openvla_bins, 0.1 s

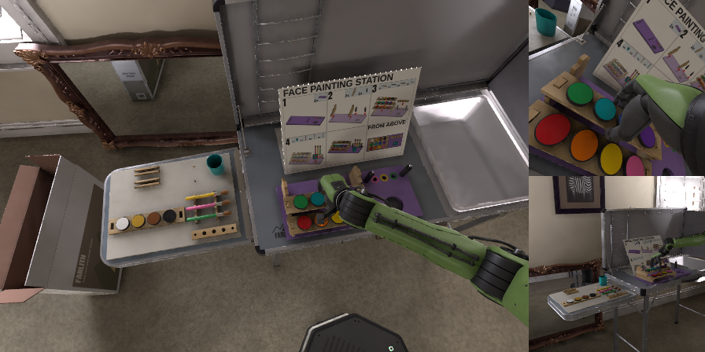R 186 66 870, 4 42 91, -17 -89 42, 47, tips 15 15 124, 24 78 125, 6 78 125, -10 43 56. Base. Camera 1691, -2 -41 -91

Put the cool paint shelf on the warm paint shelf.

128 128 128 128 128 128 86 128 128 128 128 128 128 128 128 128 128 128 128 128 128 128
